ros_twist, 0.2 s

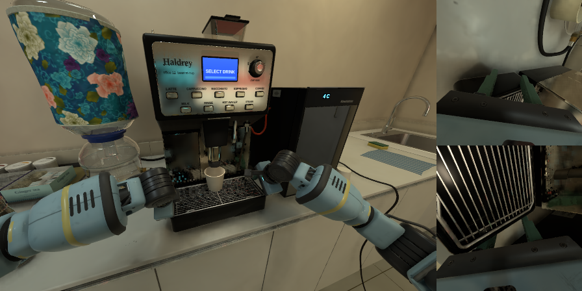R 634 -328 54, 61 -2 -79, 79 0 61, 50. L 637 26 53, 60 0 -80, 80 -2 60, 49. Base. Head -17 22. Camera 208 -28 434, 89 -27 -38, -30 -96 0

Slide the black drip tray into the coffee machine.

right_twist: {linear: {x: 0.037, y: -0.002, z: -0.018}, angular: {x: 0.00, y: 0.00, z: 0.00}}
right_gripper: {position: 0.050}
left_twist: {linear: {x: 0.036, y: 0.000, z: -0.019}, angular: {x: 0.00, y: 0.00, z: 0.00}}
left_gripper: {position: 0.049}
cmd_vel: {linear: {x: 0.000, y: 0.000}, angular: {z: 0.00}}
head: {pan: 0.00, tilt: 0.00}
